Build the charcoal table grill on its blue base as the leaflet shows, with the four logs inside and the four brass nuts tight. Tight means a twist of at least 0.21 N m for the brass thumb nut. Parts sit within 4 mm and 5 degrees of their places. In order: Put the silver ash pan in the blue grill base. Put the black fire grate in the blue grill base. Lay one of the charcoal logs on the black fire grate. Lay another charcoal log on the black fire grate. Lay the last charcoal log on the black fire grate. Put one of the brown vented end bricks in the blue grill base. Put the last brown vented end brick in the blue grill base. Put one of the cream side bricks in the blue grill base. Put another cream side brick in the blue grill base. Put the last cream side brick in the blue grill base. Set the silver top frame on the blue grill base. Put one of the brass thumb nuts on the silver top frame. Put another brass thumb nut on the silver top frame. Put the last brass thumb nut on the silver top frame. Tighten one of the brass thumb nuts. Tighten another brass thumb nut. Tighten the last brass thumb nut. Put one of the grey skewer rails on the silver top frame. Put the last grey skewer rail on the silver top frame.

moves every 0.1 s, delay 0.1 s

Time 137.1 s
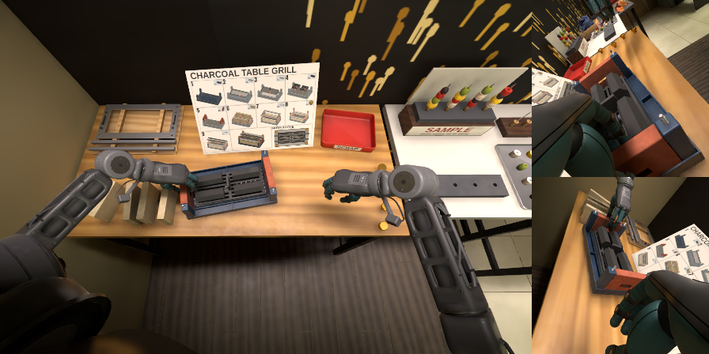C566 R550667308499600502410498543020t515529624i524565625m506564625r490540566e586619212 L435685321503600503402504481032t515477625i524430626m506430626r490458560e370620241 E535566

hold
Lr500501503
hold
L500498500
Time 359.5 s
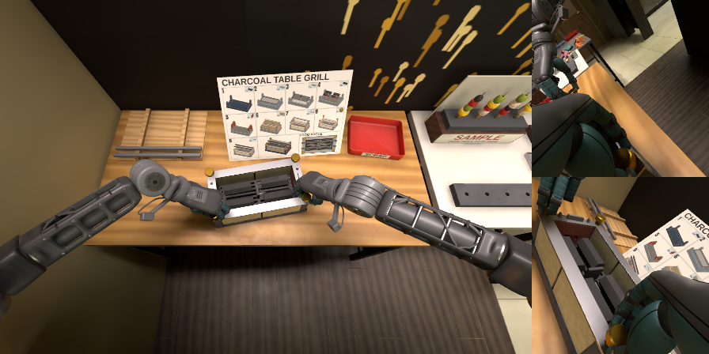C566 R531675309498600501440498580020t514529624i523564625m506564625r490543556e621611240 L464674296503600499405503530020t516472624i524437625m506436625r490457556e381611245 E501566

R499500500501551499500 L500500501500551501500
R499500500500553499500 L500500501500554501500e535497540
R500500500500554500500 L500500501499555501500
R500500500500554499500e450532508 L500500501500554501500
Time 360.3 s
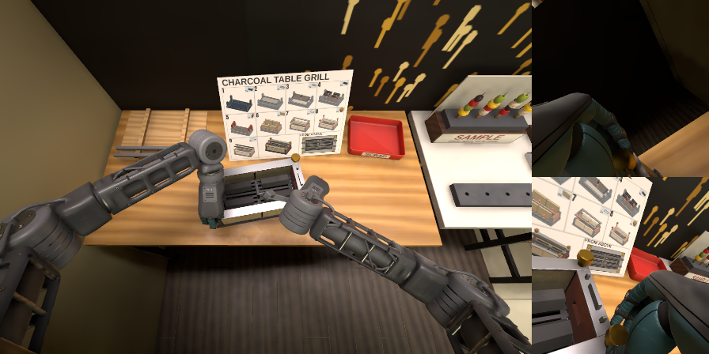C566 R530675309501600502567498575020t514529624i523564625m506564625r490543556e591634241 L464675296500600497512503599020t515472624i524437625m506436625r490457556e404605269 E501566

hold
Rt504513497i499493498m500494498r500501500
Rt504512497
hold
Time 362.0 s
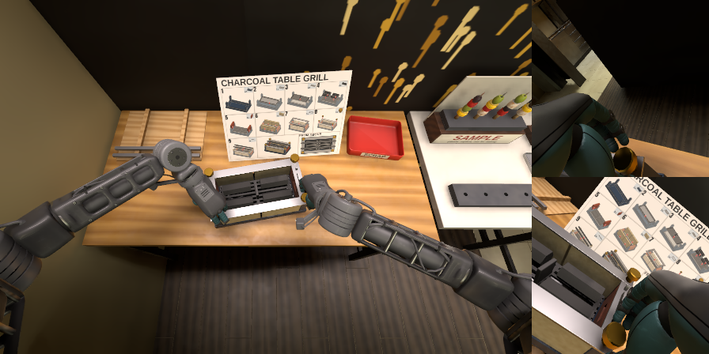C566 R529674308500600502464499593035t515522625i524572625m506572625r490540566e616615237 L463674296502600498417503556036t515478624i524428625m506428625r490460565e382606254 E501566

R502499502500456501500 L501499500501455499500
R501500501499461501500e510469518 L500500499500461500500r500500501
R501500501499463501500 L499500500500464500500
R502499502500465501500 L500500500501465500500
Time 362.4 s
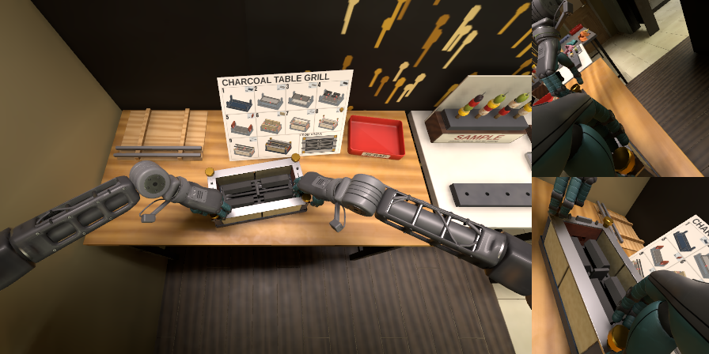C566 R531675309499600501417498555035t515522625i524572625m506572625r490541566e623603245 L464675296502600499400502497036t515478624i524428625m506428625r490460566e374604241 E501566

R501500501500466500500 L501500498501465500500e490502477
R500500501499465500500 L501500498500465499500e495514472
R499500501499461500500 L501500499500463499500e502526467
R499500500500459501500 L501501499500460500500e508533466
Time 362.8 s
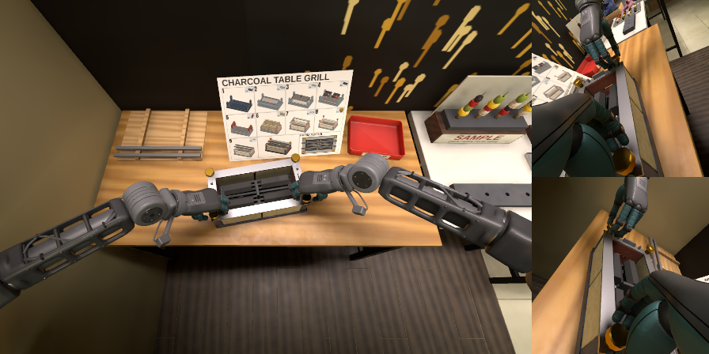C566 R531675309498600500401498514035t515522625i524572625m506572625r490541566e620601250 L464675296503600500411503454036t515478624i524428625m506428625r490460566e371605233 E501566

R499500500500455500500 L501501499500455501500
R500500500500451500500 L500500500501451501500
R499499501500448500500 L500499502501447500500e535545475
R500500500500446499500 L501500501501445500500
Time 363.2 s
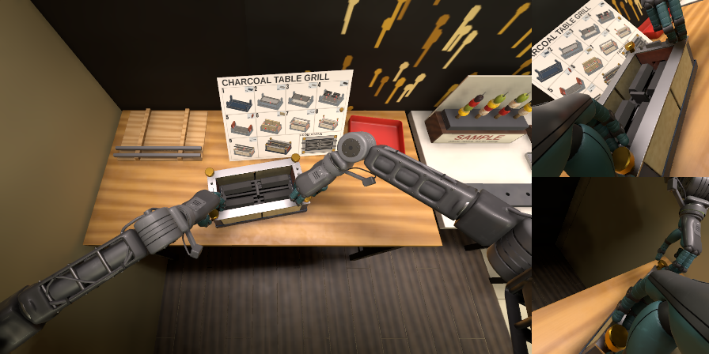C566 R530675309497600499419497441035t515522625i524572625m506572625r490541566e605603263 L464674296502600502467503406036t515478624i524428625m506428625r490460566e381624218 E501566

R500500501500445499500e454493531 L501500500500444501500
R500500501500445499500e455487529 L500500500500444501500
R500499501500448498500 L501500500500447501500
R500500500500454498500 L502501499499454502500
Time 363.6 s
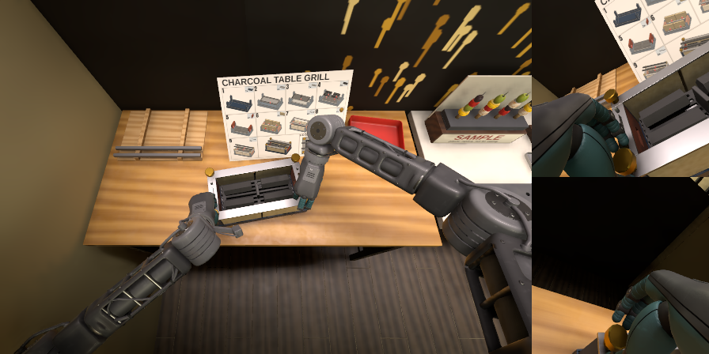C566 R530674309498600497475497403035t515522625i524572625m506572625r490541566e592601272 L464674297502600503536502407036t515478624i524428625m506428625r490460566e399639214 E501566

R500501500500466499500 L502500499499466502500
R500500501501482499500 L502500499499483501500
hold
hold
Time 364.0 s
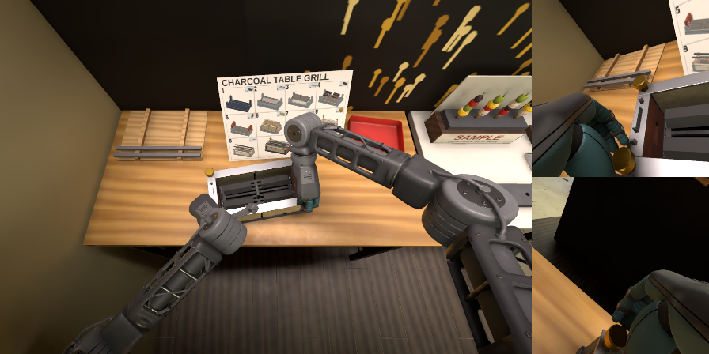C566 R530674309500600497515497401035t515522624i524572625m506572625r490541566e582599276 L464674296500600502570502429036t515478624i524428625m506428625r490460566e417646215 E501566

hold
hold
R501501500t500505500i500495500m500495500 L500500501t500496500i500505500m500505500
R501501500500501500500
Rt500505500i500495500m500495500 Lt500496500i500505500m500506500
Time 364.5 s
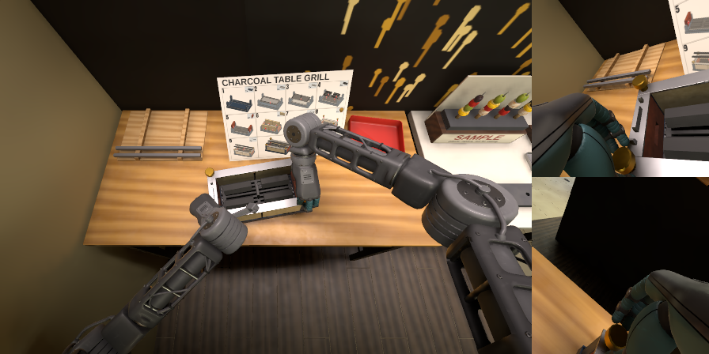C566 R531675309500600497515497401028t515525624i524568625m506568626r490541566e582599276 L464674297499600502570502428029t515475624i524432625m506432626r490460566e417646216 E501566

R500500500500504500500t500505500i500495500m500495500 L500500500500503500500t500497501i500505500m500506500
R500500500500516500500t500502500i500495500m500495500e508500498 L499500500501516500500t500497501i500505500m500506500e477493499
R500500500500530500500t500499500i500497500m500499500 L499500500500531500500t500499500i500506500m500500499
R500500500500542500500t501508498i499498499m500497498r500500499 L500500499500543500500t500497499i499501500m500502499
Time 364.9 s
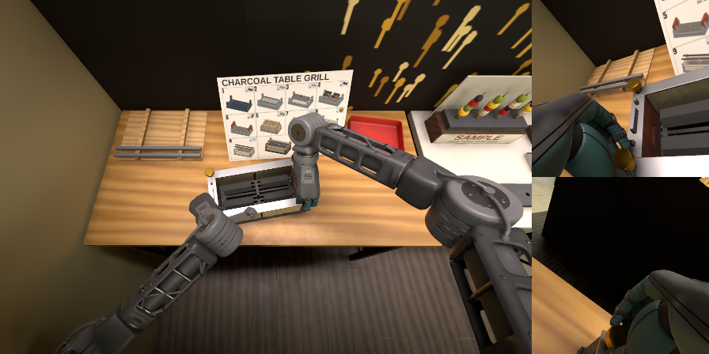C566 R531675309500600497492497400024t514526625i524565626m506565626r490541566e586599275 L464674297499600503552502415023t516474625i524437626m506436626r490460566e408643215 E501566

R501501500500550500500t502515496i499495498m500493497r500500497e538507482 L500500499500549500500t499490497i499503498m500504498r500500499e440470499
R500500500500553501500t503520494i498492497m500490496 L499500499500553500500t500483495i499506497m500508497r500500497
R500500500500554501500r500500497 L499500500500554499500t500480494i498510497m499510496
R500500499500554501500i499491497r500500497e544501470 L499500500499554499500r500500497
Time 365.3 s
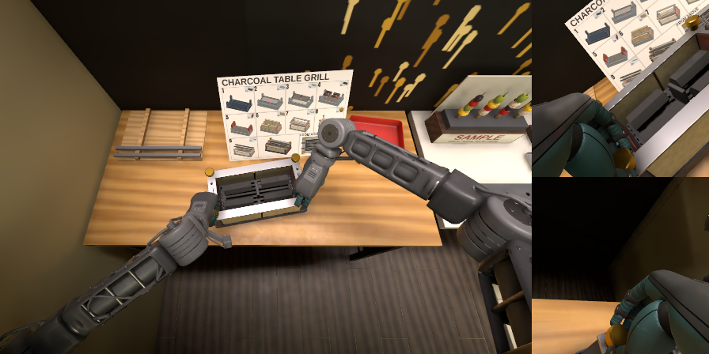C566 R531675309499600498426498432021t515529624i524564625m507565625r490541563e602602266 L464674296501600503480503402021t516472624i524437625m506436625r490460564e385628217 E501566

R500500500500553501500m499490496 L499500500499552499500r500500497
R500500500500549501500r500500497 L499500500500548499500i499510497
R500500499501544500500 L499500500500544499500t499482495r500500497
R500500500501541500500i498492498r500501497e523490481 L499500501500541499500e491474526
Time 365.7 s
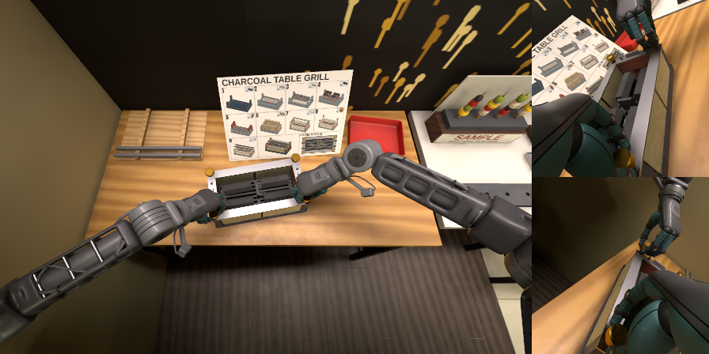C566 R531675309498600499400498497020t515529624i524564625m506565625r490541559e617601254 L464674296502600502421503438020t516472624i524437625m505436625r490460561e373613226 E501566

R500500500500538501500 L499500501500538499500r500499497
R500500499500536501500e512503482 L499500501499536500500e502486528
R499500499500536500500r500501498e507520476 L499500501499536500500e506489529
R499500499500538500500t502516496m500491497e501534470 L499500501500538500500r500499498
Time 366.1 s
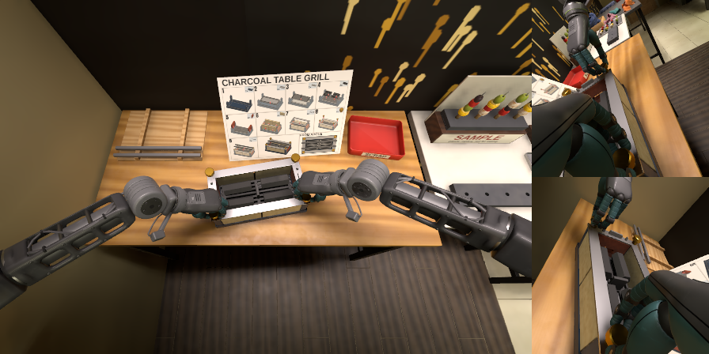C566 R531675309498600501413498549020t515529624i524564625m506565625r490542557e622602246 L464675296503600500401503487020t516472624i524437625m505436625r490459558e373606237 E501566

R499500499500540500500t502518494m500490496r500501499e494540469 L499500501500540500500
R500500500500544500500 L500500501500543500500
R500500500501548500500t503518495 L500500502500547500500t499482494r500499499
R500500500501551500500 L500500502500551500500
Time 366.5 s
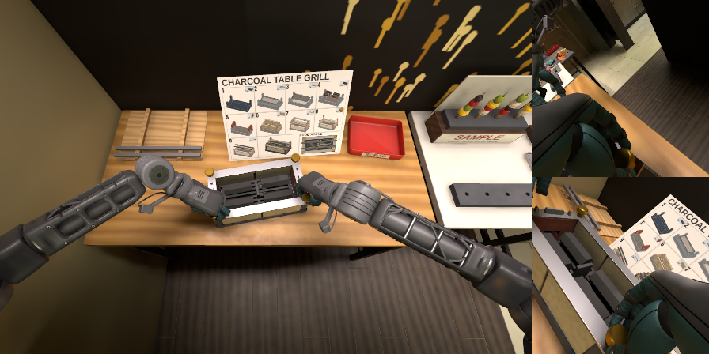C566 R531675309499600501457498590020t515529624i524564625m506565625r490543556e618617236 L464675296503600499412503547020t516471624i524437625m505436625r490458556e382609248 E501566

R500500500500554500500 L500500502499553500500
R500500501500555499500 L501500501500554501500e537498537
R500500501500554499500 L501500501500554501500
R500500500500550499500 L501500501500550501500
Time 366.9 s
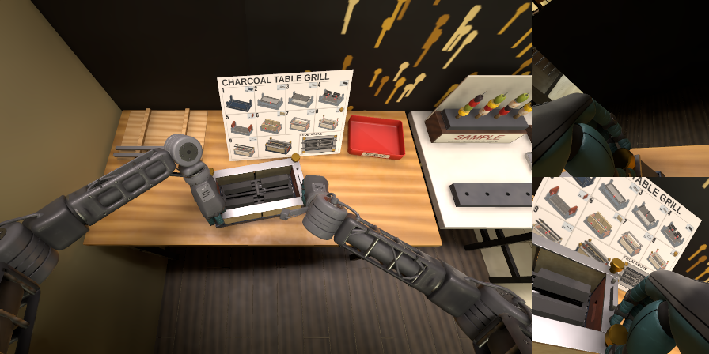C566 R530675309500600502533498594020t515529624i524564625m506564625r490543556e600633235 L464675296502600498469503595020t515472624i524437625m505436625r490457555e396609262 E501566

R500500500500544499500e451518508 L501500501500544501500e527492522
R500500500499531498500 L501500501500530501500
R500500500499514499500 L501500501500514501500
Rt501516495i499493498m500492497 Lt498484495i499508497m501508497
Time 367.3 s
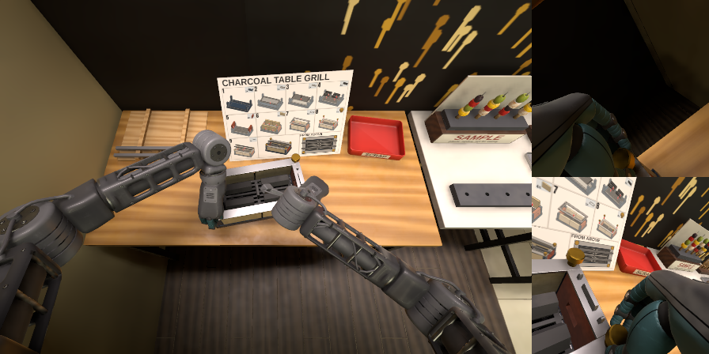C566 R530674309501600501572498570020t515529624i524564625m506564625r490543556e584637236 L463674297500600497514503599020t515472624i524437625m505436625r490457555e403605270 E501566

Rt501513496i499494498m500494497 Lt498488497i499506498m501507498
L501500501500500500500m500506498
R500500500500499499500t500507499i499497500m500497499 Lt500494499i499503499m500504499
R500499500500498499500t500500501i499500500m500500501 L501500500500498500500t501500500i499500500m499500500
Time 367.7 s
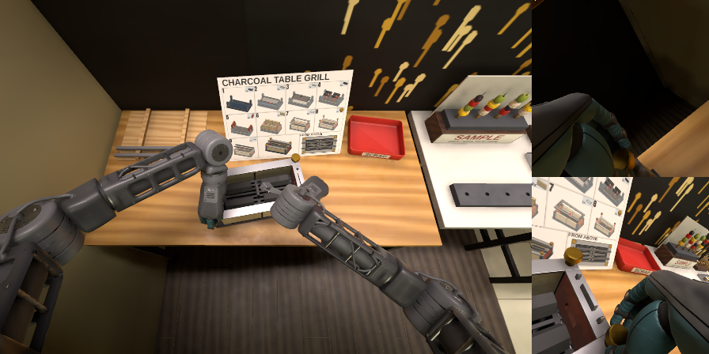C566 R530675309502600501570498571021t515528624i524565625m507565625r490543556e586638237 L464675296500600497513503599021t514472624i524437625m506435625r490457555e404607268 E501566

R500499500500487500500t500498500i500502500m500502500 L501500500500487500500t501502500i500498500m500498500e493499497
R501500500500471500500t500496500i500504500m500504500 L500500500500471500500t500504500i500496500m500496500
R501501500500458500500t500495499i500505500m500505499r500499503 L500500500500458500500t500505500i500494500m500496500r500501503
R500500500500450500500r500498506e553473495 L500500499500451500500t500503500i500495500r500501505
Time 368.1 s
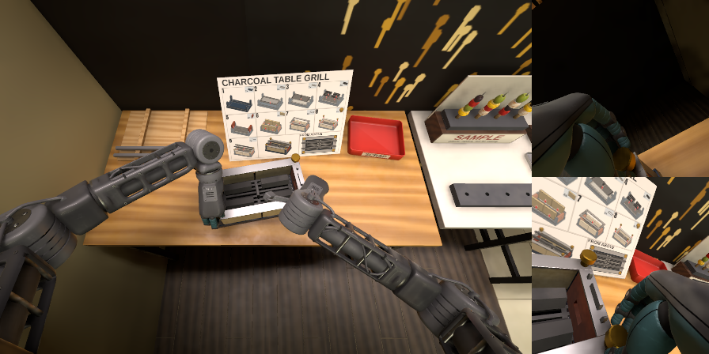C566 R531675309502600502540498591030t515524625i524569626m507569626r490542556e597634236 L464675296500600497476503597030t515476624i524432625m506431626r490458556e398607264 E501566

R500500499500446501500t500499500m500501500r500497506 L500500499500447499500i500497500r500501505
R501499499499446501500r500499506 L499500500500446499500r500501506
R500500499499448501500r500500504 L499500500500448500500r500501505e464495466
R500499500500450501500r500500503 L499500500500451500500i500501500r500501504
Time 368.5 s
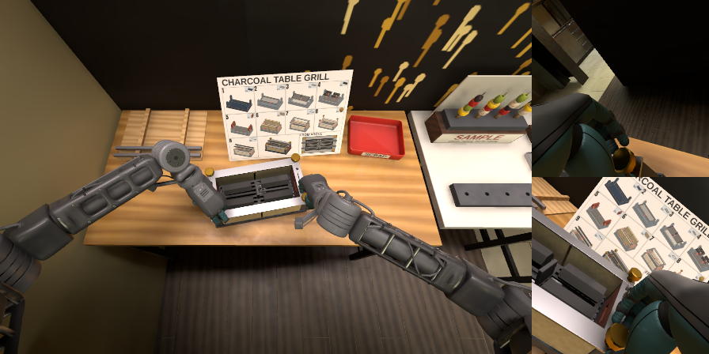C566 R530675309500600501465499594033t515523625i524571626m507570625r490540564e616620235 L464675296502600498416503554033t515477624i524429625m506430626r490459564e384608251 E501566

R501500501500453501500 L500500500501454499500
R500499501500457501500r500500501e514466521 L500500499501458499500
R500499501499460501500e508462528 L500500499501461499500
R501499502499462501500e502463531 L500500499500462500500e487500474
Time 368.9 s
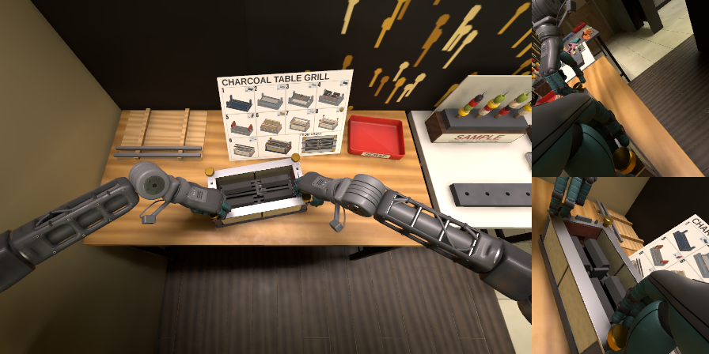C566 R530675309499600501416498555032t515523625i524571626m507570625r490540566e622606244 L464674296503600500400503494032t515477624i524430625m506430626r490460565e374604240 E501566

R501499502499463501500e495474528 L500500498500463500500e493512471
R501500501500463501500 L501501498500463499500e499521468
R499500500500460501500 L501500499500462500500e506528466
R499500501499457500500 L501501499500459500500
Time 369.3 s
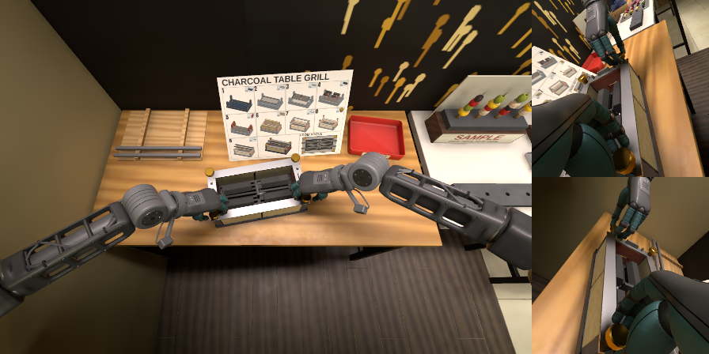C566 R531675309498600500401498511032t515523625i524571626m507570625r490540566e620599251 L464674296503600501414503449032t515477624i524430625m506430626r490460566e372609230 E501566

R499499502500454500500 L501501500500455501500
R499499501500451500500 L500500500501450501500e528541473
R500500500500448499500 L501500500501447500500
R500500500500446499500 L501500500501446500500
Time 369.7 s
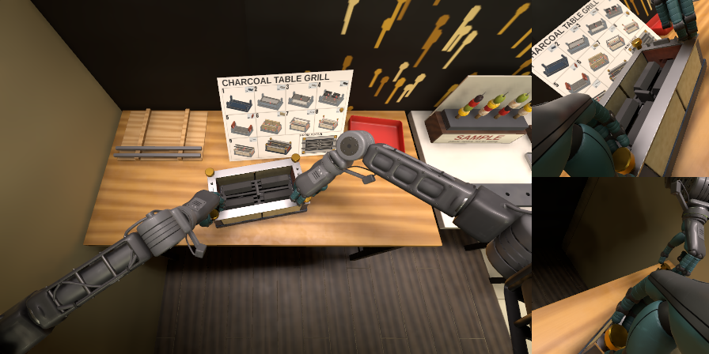C566 R531675309497600498422497438032t515523625i524571626m507570625r490540566e604602264 L464675296503600502474503403032t515477624i524430625m506430626r490460566e384628216 E501566

R499500501500445499500e454494529 L500500501500446501500
R500500501500445499500 L501500500499446501500
R500500501500448498500 L501500500499448501500
R500500500500454498500e467491515 L502501499499454501500e558521507
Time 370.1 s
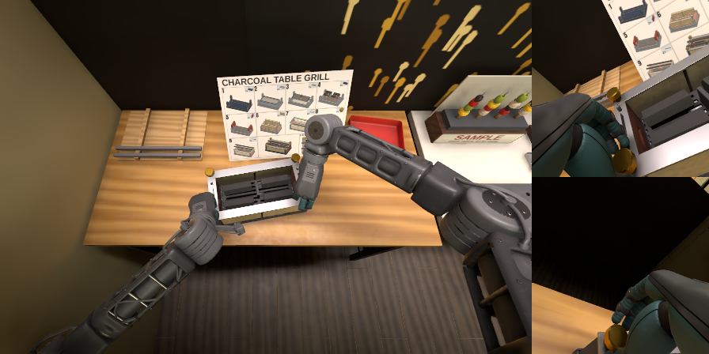C566 R530675309498600497488497401032t515523625i524571626m507570625r490540566e587600274 L464674297501600503549502413032t515477624i524430625m506430626r490460566e409644212 E501566

R500500501500464499500 L502501499500464502500
R501500501501480499500 L502500499500480502500
R501501500501493499500
hold
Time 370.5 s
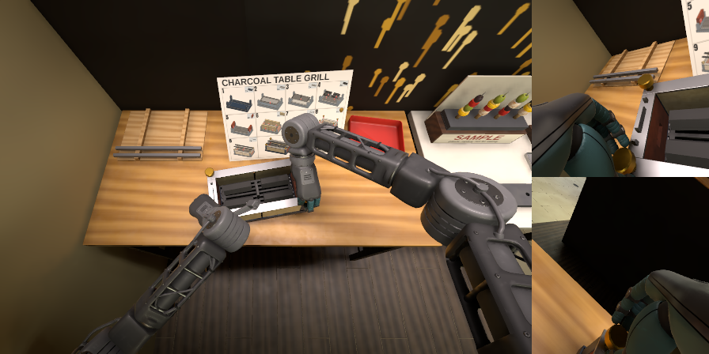C566 R531675309500600497522497402032t515523625i524571626m507570625r490540566e581598277 L464674297499600503575503434032t515477624i524430625m506430626r490460566e421647214 E501566

hold
Rt500506500i500494500m500495500 Lt500495500i500505500m500506499
L500500501
R500500500500501500500t500506500i500494500m500494500 L499499501500501500500t500495500i500505500m500506500
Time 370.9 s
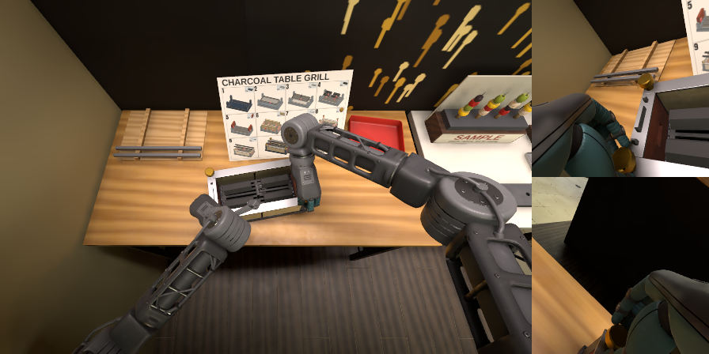C566 R531675310500600497522497402024t515527625i524566626m507567626r490540566e581598277 L464674297499600503575503434025t515474624i524434625m506434625r490460566e421647215 E501566

R500500500500504500500t499500500i500494500m500494500 L500499501500504500500t500498500i500505500m500505500
R500500500500517500500t500505499i500497499m500498499 L500500500500516500500t501500500i500505500m500499500
R500500500500531500500t501513496i499495498m499495497r500500498 L500500500500531500500t500498499i499501499m500501499
R500501500500544500500t502520494i498492497m499492496r500500497e528506488 L499501499499544500500t500490498i499503499m500505498e444480495
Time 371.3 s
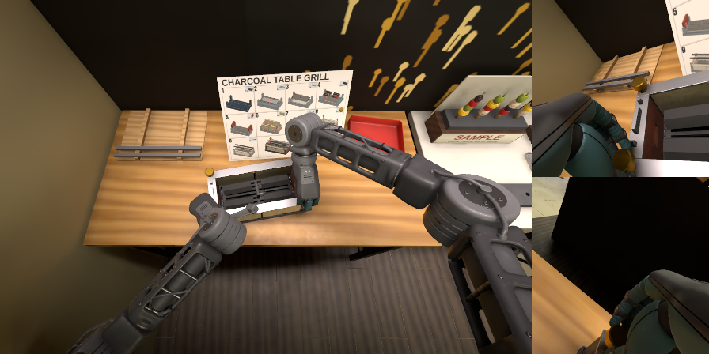C566 R531675309500600497506497400022t515527625i524564626m507565626r490540566e582599276 L464674297499600503564503423024t515475625i524437626m506435626r490460566e418646214 E501566

R500500500500552500500t503519494m499491496r500500497 L500500500499552500500t500483496i499506498m500508497r500500497
R500500500500555501500t503519494i499491497m500491496r500500497 L499500500500555499500t500480494i499509497m500510496
R500500500500555501500i499490497r500500497e547504473 L499500499500555499500m500509497r500500497e438456509
R500500500500555501500m500491497r500500497 L499500500500555499500i498509497r500500497
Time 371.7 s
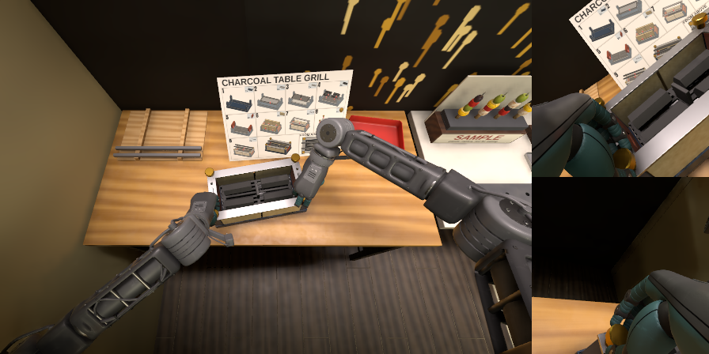C566 R531675310499600498436498423020t515529624i524564625m506565625r490540562e597602269 L464674297501600503494503400020t516472624i524437625m506437625r490460563e394636213 E501566

R500500500500555501500t502519494r500500497 L500500500499555499500m500510496
R500500500500551501500 L499500500499551499500r500499497
R500500500500546500500r500501498e530492476 L499500500499545499500
R500500500500542500500 L499500500500541499500r500499497e489473527
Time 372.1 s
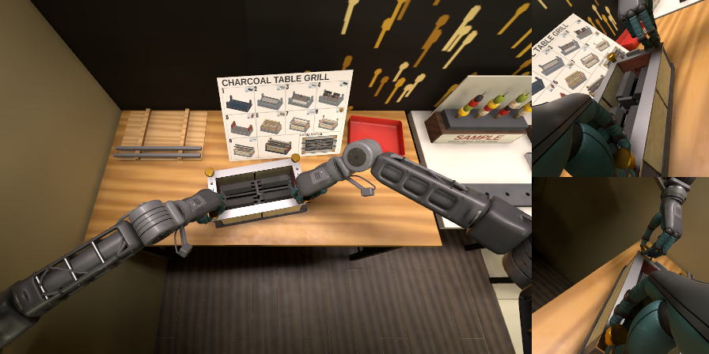C566 R531675309498600499401498488020t515529624i524564625m506565625r490540558e614602256 L464674296502600502427502432020t516472624i524437625m506436625r490459559e375617223 E501566

R500500500501539501500 L499500501500539499500e494475530
R500500499501536501500r500501498e513504481 L499500501499536499500e500480530
R499500499500536501500e507519476 L499500501499536500500r500499499
R499500499500538500500e500533472 L499500501500538500500
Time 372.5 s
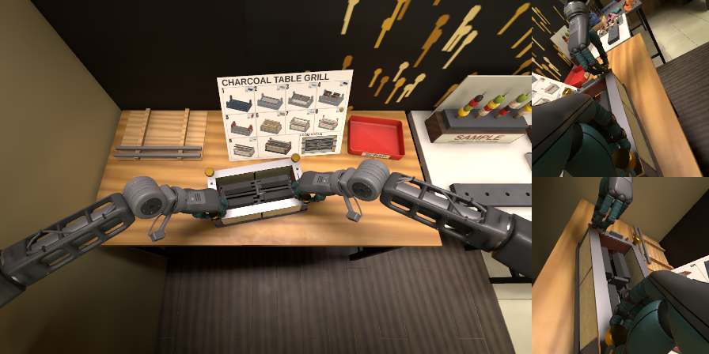C566 R531675309498600501409498542020t515529624i524564625m506565625r490542556e622599249 L464675296503600500402503480020t516472624i524437625m506436625r490458557e373607234 E501566

R499500500500539500500e493540470 L499500501500539500500
R500501500500543500500 L499500501499542500500
R500500500500549500500 L500500501499548500500t499482495r500499499
R500500501500553500500 L500500501500552500500
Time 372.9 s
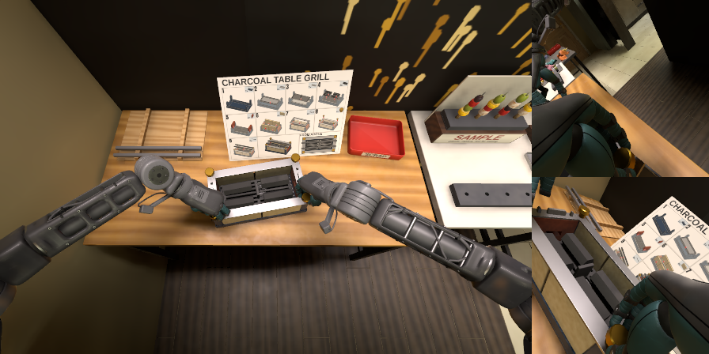C566 R530675309499600501457498590020t515529624i524564625m506565625r490542556e618618236 L464675296503600499412504546020t516472624i524437625m506436625r490457556e383610248 E501566

R500500501501555499500 L500500501500554501500
R500500501500556499500 L500500501500555501500e537498537
R500500501500557499500 L500500501500556501500
R500500500500554499500 L501500501500553501500
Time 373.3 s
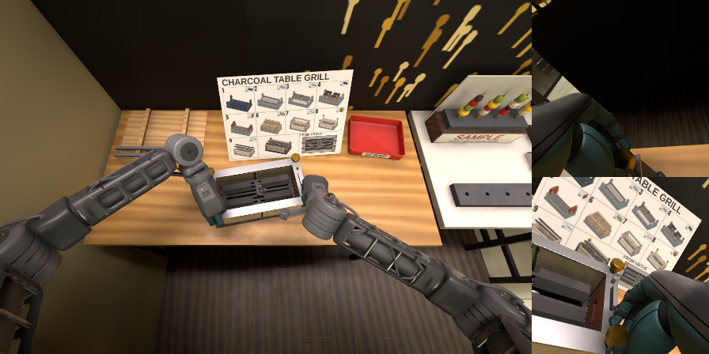C566 R530675309500600502534498594020t515529624i524563625m506564625r490542556e599633235 L464675296502600498471503596020t515472624i524437625m506436625r490457555e397610262 E501566

R500500500500547499500e448519508 L501500501500546501500e527486526
R500500500499535499500t504519494i498491497r500501500 L501500501500534501500e517479522
R500500500499518499500 L501500501500517501500
L501500501500505501500
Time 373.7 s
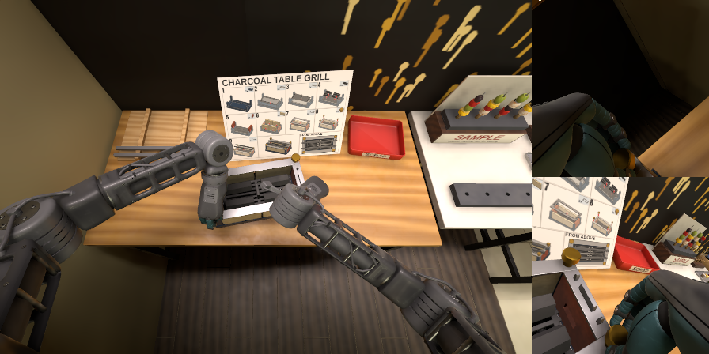C566 R530675309501600501575498566020t515529624i524564625m506564625r490543556e583639237 L464675296500600497520503598020t515472624i524437625m506436625r490457555e405604270 E501566

R500500500500500499500
R500500500 Lt498482494
hold
Rt501511497i499495498m500495498 Lt499490497i499505498m500506498
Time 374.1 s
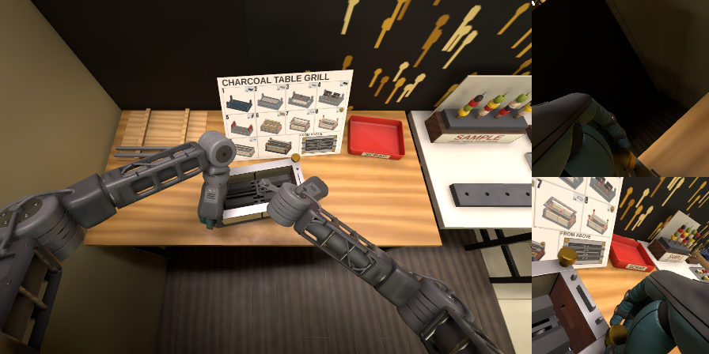C566 R530675309502600501576498566020t516529624i524564625m506564625r490543556e583639237 L464675296500600497520503598020t515472624i524437625m506436625r490457555e405604270 E501566

R500500500500498500500t500501500i500499500m500499500 L500500500500498500500t500499500i500501500m500501500
R500500500500489500500t500498500i500502500m500502500 L500500500500490500500t501502500i500498500m500498500
R500500500500474500500t500496500i500504500m500504500 L500500500501474500500t500504500i500496500m500496500
R500500500500460500500t500495500i500505500m500505500r500499502 L500500500500459500500t500505500i500494500m500495500r500501502
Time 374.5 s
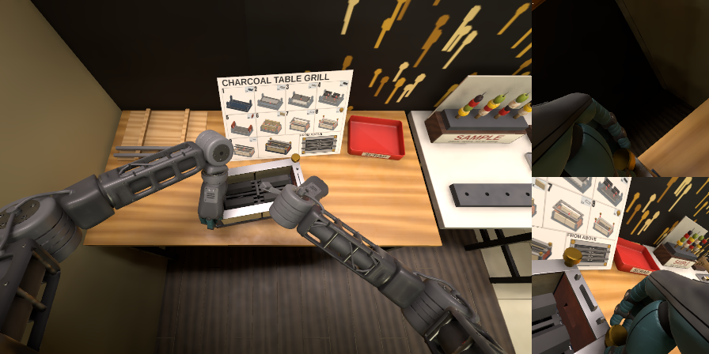C566 R530675309502600502563497578025t516526624i524566625m506567626r490543556e588638236 L464675296500600497503503600026t515474624i524434625m506433625r490457555e402605268 E501566

R501500500500451500500t499496500m500504500r500499505e554476494 L500500500500450500500t500503500m500496500r500502506e469503478
R501500500499446500500t499499500r500499505 L500500500500447500500t500501500r500503506
R501500499499445500500i499501500r500499506 L499500500500446500500r500502506
R500500499500445501500r500499505 L499500499500446499500r500501505
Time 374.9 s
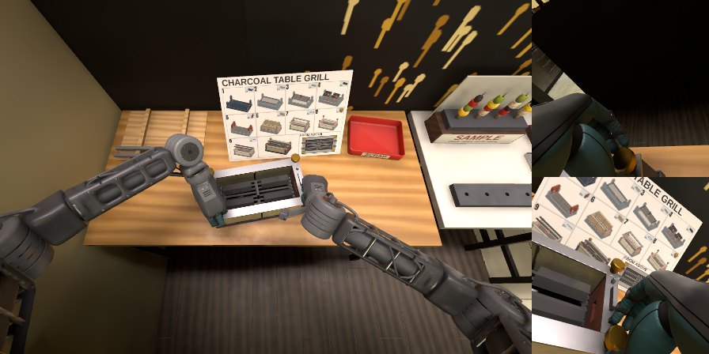C566 R530674309501600502495498600032t515523624i524570625m506571626r490541562e608625233 L463674297501600498435502576033t515477624i524430625m506429625r490460562e388605259 E501566

R500499500500447502500r500499504 L499500499500448499500e464494465
R501499500499450501500 L500500500500451499500
R500499501499455501500e518463520 L500500500501455500500
R500499501500459501500e511460528 L500500499501459500500
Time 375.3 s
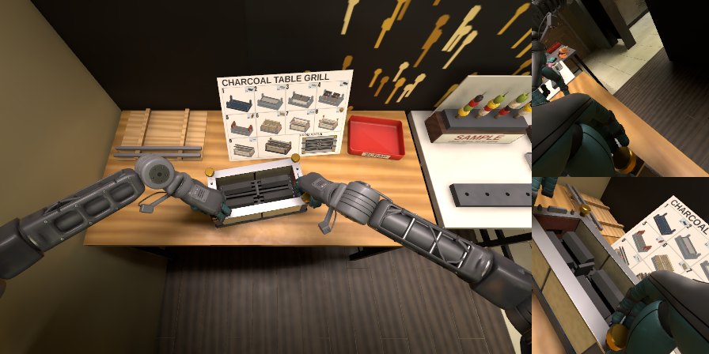C566 R530675309500600501434499576032t515523624i523570625m506571626r490540566e619615237 L464675296503600499402503521033t515477624i524430625m506429625r490460566e378604247 E501566

R501499502500461501500e505460531 L500500499501461500500
R502499502499463501500e498470528 L501500498500463499500e489502477
R501499502499464501500 L501500498500464499500e494514472
R500500501499462501500 L501501498500463500500e501526468
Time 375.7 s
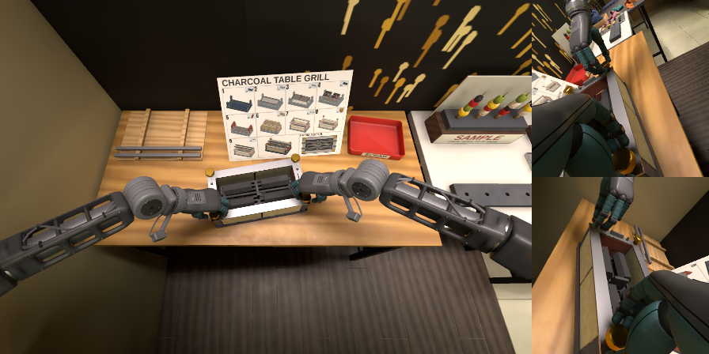C566 R530674309498600501405498531032t515523624i523570625m506571626r490540566e620599247 L464674296503600500406503467033t515477624i524430625m506429625r490460566e370601239 E501566

R499500501500459500500 L501500499500460500500e508534466
R499499501500456500500 L501500500500457500500
R499500500500452500500 L500500500501452501500
R499499501500448500500 L500500501501447501500
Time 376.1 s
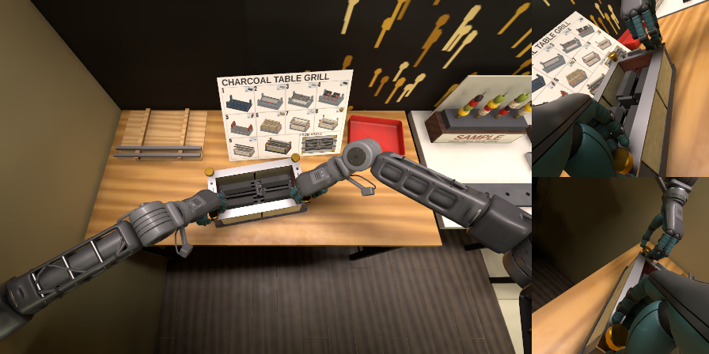C566 R531675309497600499408497461032t515523624i523570625m506571626r490540566e610602260 L464674296502600501449502414033t515477624i524430625m506429625r490460566e376618222 E501566

R500500501500446499500e456497533 L501500501501445500500
R500500501500445499500 L500500501500445501500
R500500501500445499500 L501500500500445501500
R500500500500446499500 L501500499500445501500
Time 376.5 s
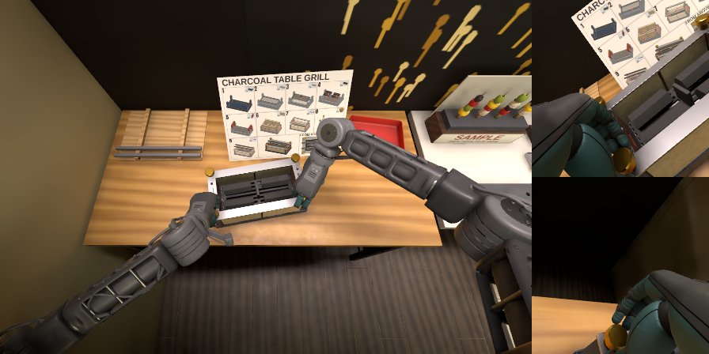C566 R530675309498600497463497407032t515523624i523570625m506571626r490540566e592601272 L464674297502600503526502403033t515477624i524430625m506429625r490460566e396637216 E501566

R500500500500451498500e464491517 L501501499499450501500
R500500501500458498500 L502501499499459501500
R500501501501474499500 L502500499499475502500
hold
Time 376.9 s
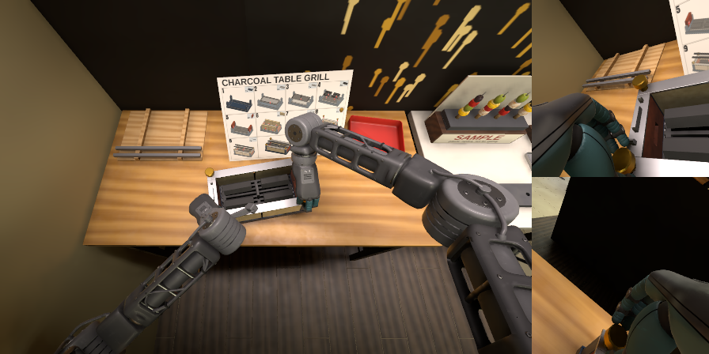C566 R530675309500600497520497402032t515523624i523570625m506571626r490540566e581598277 L464674297500600502575502433033t515477624i524430625m506429625r490460566e417646217 E501566

hold
R500500501500500499500 L500500500500500500500
hold
hold
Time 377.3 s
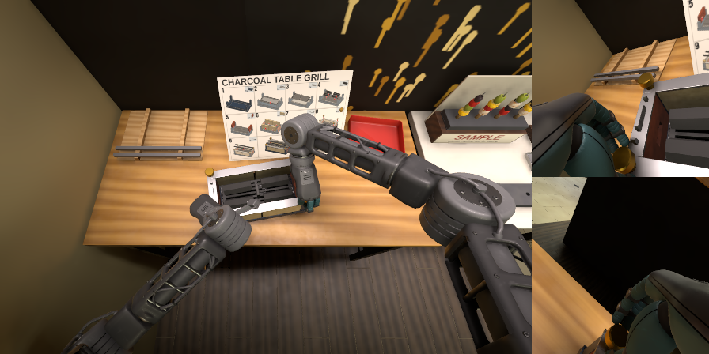C566 R531675310501600497521497402032t515524624i523570625m506571626r490540566e580598277 L464674296499600502576502435033t515477624i524430625m506429625r490460566e418646218 E501566

Rt500505500i500495500m500495500 L500500501t500495500i500505500m500505500
Rm500494500
R500500500500501500500t500505500i500495500m500494500 L500499501500501500500t500495500i500505500m500505500
R500500500500504500500t500499500i500495500 L500499500500504500500t500499500i500505500m500506500
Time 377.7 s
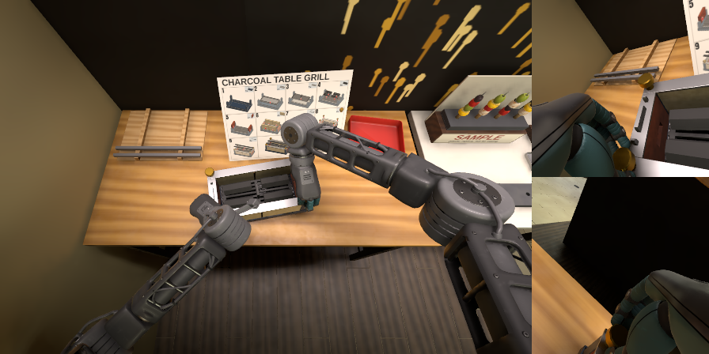C566 R531675310501600497521497402024t515527625i523566626m506566626r490540566e580598277 L464674297499600502575502434025t515473624i524434625m506434626r490460566e418646218 E501566

R500500500500516500500t500503499i500498499m500498499 L500500500500517500500t500501500i500506500m500501500
R500500500500530500500t501511497i500496498m500495497r500500499e518503493 L500500500500531500500t500496499i499502499m500502499
R500500500500542501500t502517495i499493497m500492496r500500497 L500501500500544500500t501488497i499503498m500505497r500500499
R500500500500549501500t502513497i499495499m500493498 L500501499500552500500t501482495i498506498m500508497r500500497e437468498
